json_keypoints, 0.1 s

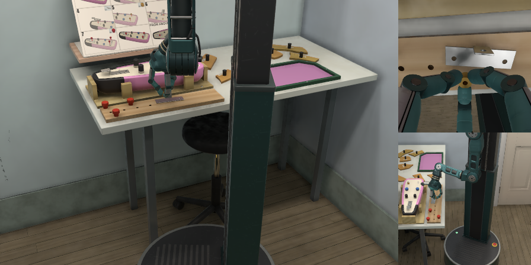R 161 -267 858, 1 0 -100, -99 15 -1, 9, tips 0 -12 151, 12 7 151, -12 7 151. Base. Camera 8 1238 1549, 2 -87 -49, -100 -2 1
{"arm": {"points": [160.8, -267.0, 977.8, 175.9, -269.4, 857.9, 146.9, -265.1, 857.7], "thumb": [0.0, -12.1, 151.0], "index": [11.6, 6.7, 151.0], "middle": [-11.5, 6.6, 151.4]}, "base": [0.0, 0.0, 0.000]}

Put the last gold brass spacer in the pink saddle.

{"arm": {"points": [145.4, -313.9, 999.7, 169.3, -317.4, 879.6, 120.8, -310.2, 879.8], "thumb": [0.0, 15.9, 132.0], "index": [-22.4, -12.3, 121.0], "middle": [23.7, -13.9, 119.3]}}
